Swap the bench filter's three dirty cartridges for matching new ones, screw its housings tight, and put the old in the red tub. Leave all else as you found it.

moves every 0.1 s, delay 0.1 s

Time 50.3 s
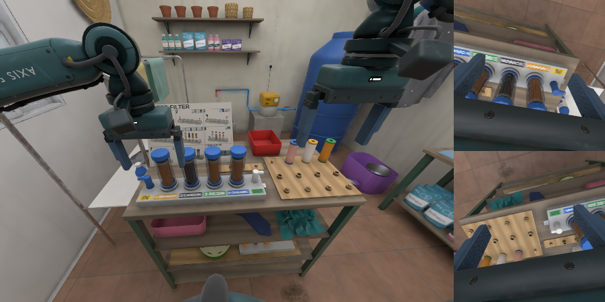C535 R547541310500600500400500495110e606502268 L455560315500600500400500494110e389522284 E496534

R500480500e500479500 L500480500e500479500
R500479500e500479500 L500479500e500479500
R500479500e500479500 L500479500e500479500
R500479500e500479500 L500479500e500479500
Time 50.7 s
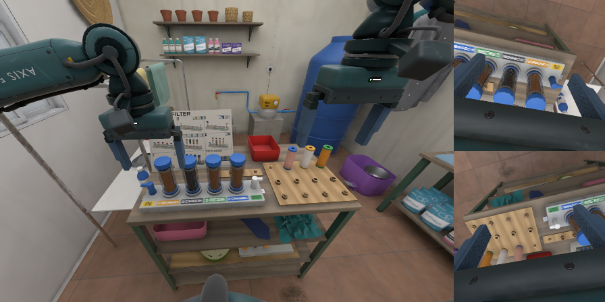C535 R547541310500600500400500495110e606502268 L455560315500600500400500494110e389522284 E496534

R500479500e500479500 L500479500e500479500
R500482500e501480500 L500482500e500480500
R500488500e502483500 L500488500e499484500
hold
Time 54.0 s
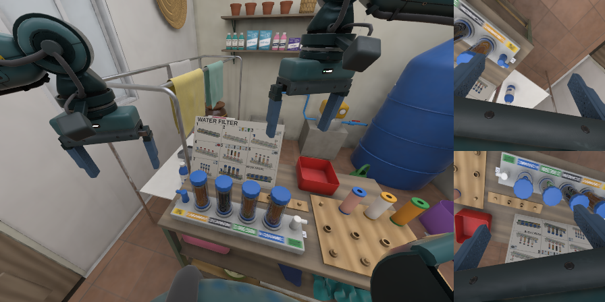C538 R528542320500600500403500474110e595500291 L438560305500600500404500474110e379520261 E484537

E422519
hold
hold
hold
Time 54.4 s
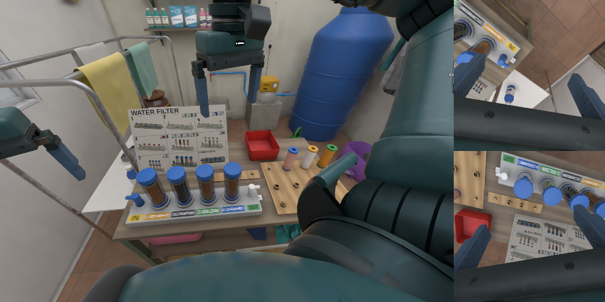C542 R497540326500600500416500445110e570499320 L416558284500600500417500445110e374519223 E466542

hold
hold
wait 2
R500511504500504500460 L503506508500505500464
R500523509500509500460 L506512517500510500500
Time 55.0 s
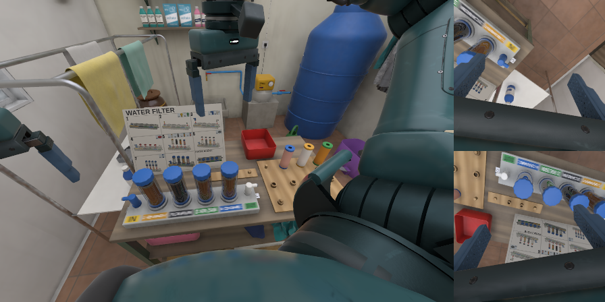C542 R496540326500600500417500444110e569499321 L415558283500600500417500444110e374519222 E465542

R500533514500513500460 L509517526500513500500
R499538516500515500460e501510507 L510518530500515500500
R499541517500516500460e500510507 L511520530500517500500
R499541516500516500460e499512508 L511520530500517500500
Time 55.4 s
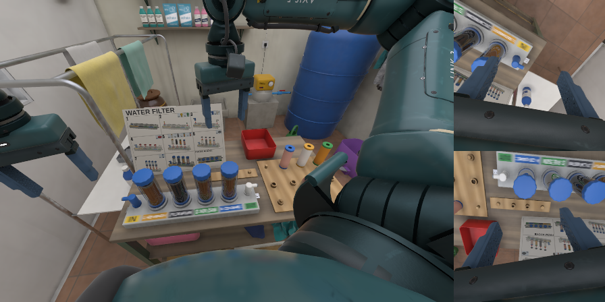C542 R496555332500600500408500462073e569503323 L419566294500600499407500462074e377522231 E465542

R499541516500516500466e499520512 L511521531501517500500
R499541517500516500500e499522513 L511521532501517500500
R499541517500516501500e498520511 L511520531500517500500
R499539515500515501500e497522511 L511520530500517500500
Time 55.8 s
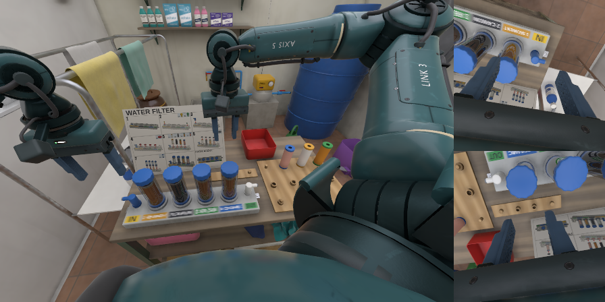C542 R495572339500600499401500485037e569510328 L424575307500600500401500487074e382526243 E465542

R500533512501512500500 L511520530501517500500
R500524510501509500500 L511520530501516500500
R500512505500505500500 L508516525501513500500
L506512518500510500500
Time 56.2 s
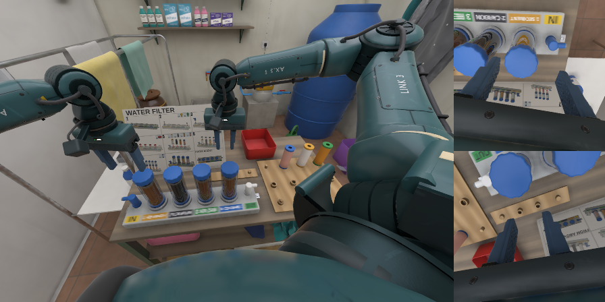C542 R495585344500600500400500501034e567517331 L429583320500600499401500511074e390531253 E465542

R500500500 L503506510
L502502503501502500500
L500500500
hold
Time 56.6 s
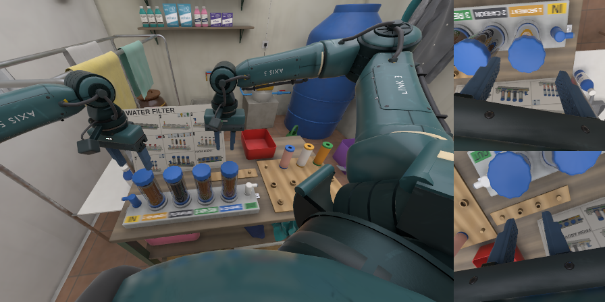C542 R495585344500600500400500502034e567517332 L430585323500600500402500518074e394533257 E465542

hold
hold
L502510499
L504520498
L503528498
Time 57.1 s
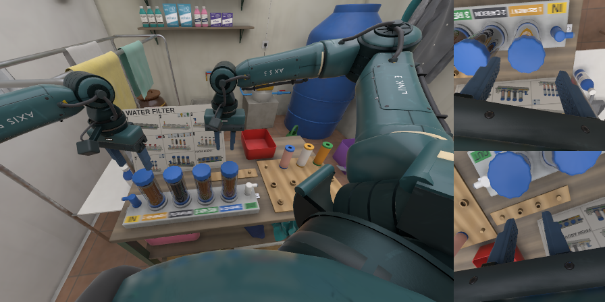C542 R495585344500600500400500502034e567517332 L430587323500600500402500518074e393533257 E465542

L501530500
L500526500500499500500
L500519500
L500509500500500500500
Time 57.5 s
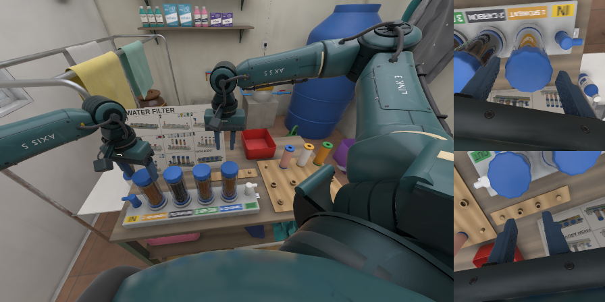C542 R495585344500600500400500502034e567517332 L431598323500600500402500518074e393539258 E465542

L500503500
hold
L500500500500500500460
L500500500500500500460
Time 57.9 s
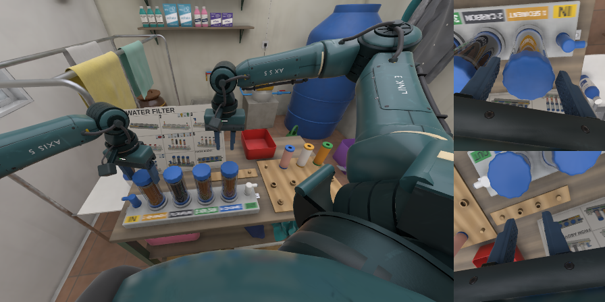C542 R495585344500600500400500502034e567517332 L431601323500600500402500518074e393540258 E465542

L500500500500500500460
L500500500500500500460
L499500500500500500460
L499500500500500500490
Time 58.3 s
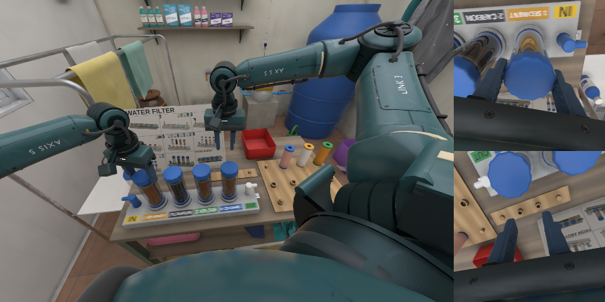C542 R495585344500600500400500502034e567517332 L431601323500600500402500518057e393541258 E465542

L499500500500500500490
L499500500500500500490
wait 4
L499500500500478500500
L499499500500456500500
L499499500500445500500
L499499500500445500500e500496500
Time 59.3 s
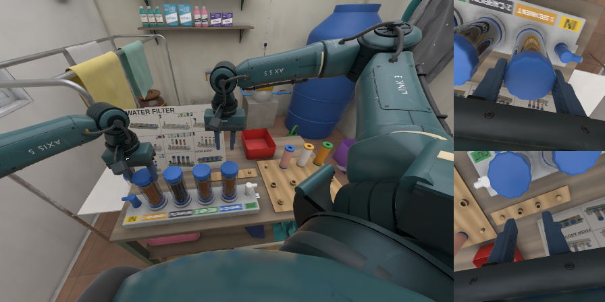C542 R495585344500600500400500502034e567517332 L431601323500600500402500479057e393540258 E465542

L499499500500445500500
L500499500500446500500
L500499500500446500500
L500499501500445500500
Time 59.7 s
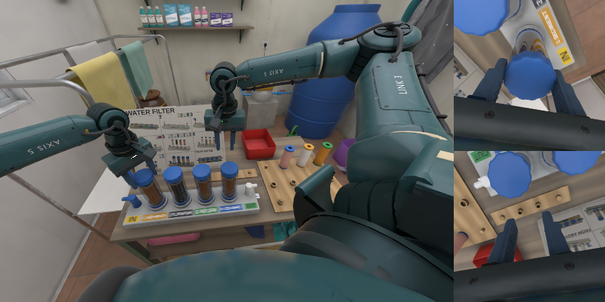C542 R495586344500600500400500502034e567517332 L431601323500600500448500415057e393540258 E465542

L500499501500446500500
L500499501500446500500e500495499
L500499501500445500500
L500499501500446500500
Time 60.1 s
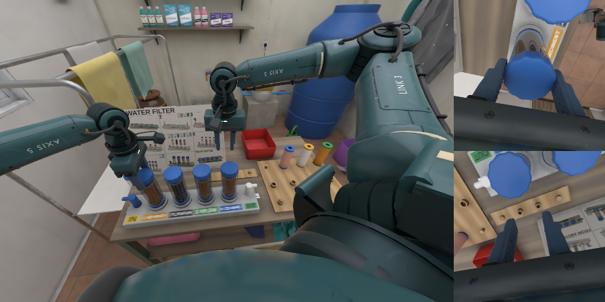C542 R495586344500600500400500502034e567517332 L431601323500600500524500403057e393539258 E465542

L500499501500446500500
L500499501500446500500
L500499501500445500500
L500499501500446500500
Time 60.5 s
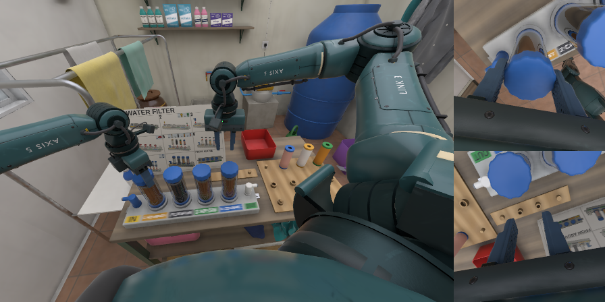C542 R495586344500600500400500502034e567517332 L431601323500600500586500448057e393538258 E465542

L500499502500445500500e502495501
L500499502500446500500
L500499502500446500500
L499499502500446500500
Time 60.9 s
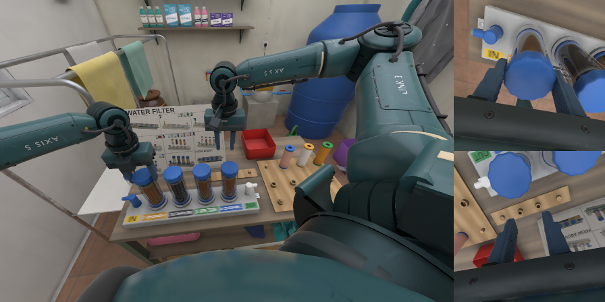C542 R495585344500600500400500502034e567517332 L431600323500600500599500515057e394536258 E465542

L499499502500446500500
L499499502500445500500
L499499501500446500500
L499499501500446500500e502493501
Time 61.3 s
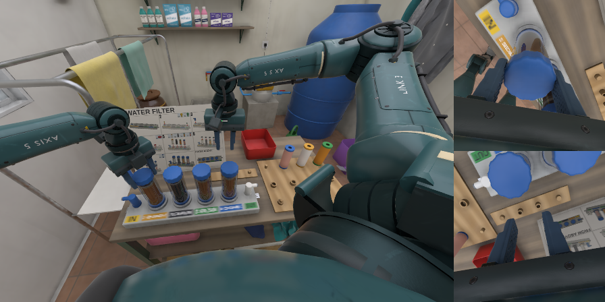C542 R495585344500600500400500502034e567517332 L431600323500600500550500586057e394535258 E465542

L499499501500446500500
L499499501500446500500
L499499501500445500500
L499499501500449500500
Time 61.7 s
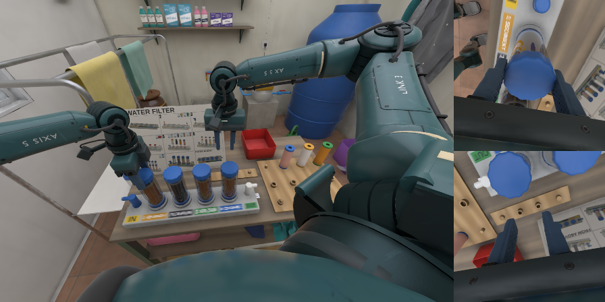C542 R495585344500600500400500502034e567517332 L431600323500600500474500597057e395533258 E465542

L499499501500468500500
L499499501500491500514
L499499501500520500500
L499499501500542500500
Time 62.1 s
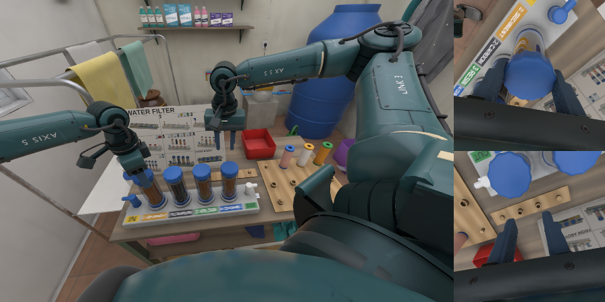C542 R495585344500600500400500502034e567517332 L431600323500600500444500583061e395532258 E465542

L500501500500552500500
L500501500500554500500
L500500500500555500500
L500500500500555500500
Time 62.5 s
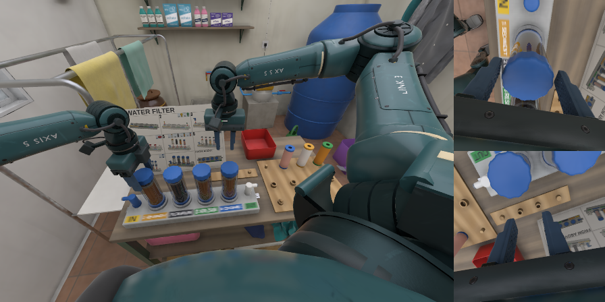C542 R495585344500600500400500502034e567517332 L431600323500600500515500599071e394533258 E465542

L500500500500554500500
L500500500500554500500
L500500500500555500500
L500500500500554500500
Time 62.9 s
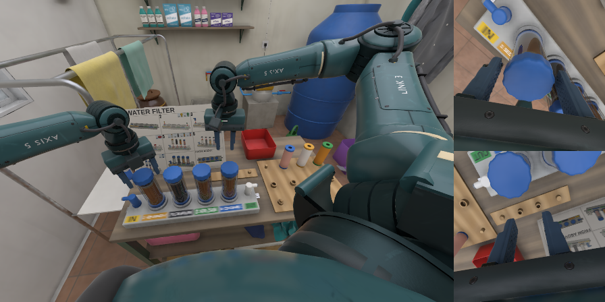C542 R495585344500600500400500502034e567517332 L431600323500600500581500558071e394535258 E465542

L501500500500554500500
L501500500500554500500e500500500
L500500500500554500500
L500500500500555499500
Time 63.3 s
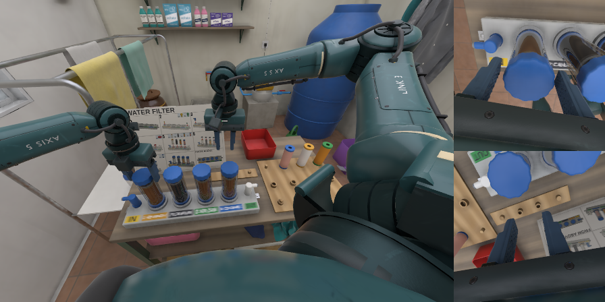C542 R495585344500600500400500502034e567517332 L431600323500600500599500483071e394537258 E465542

L500501500500554499500
L500500501501553500500
L500500500500554500500
L500500500500555500500
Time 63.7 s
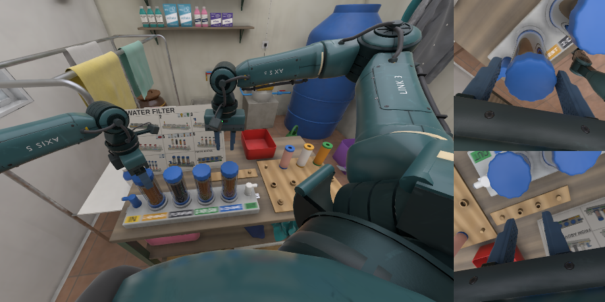C542 R495585344500600500400500502034e567517332 L431600323500600501558500418071e394538258 E465542

L500500500500554500500
L500500500500555500500
L500500500500555500500
L500500500500555500500
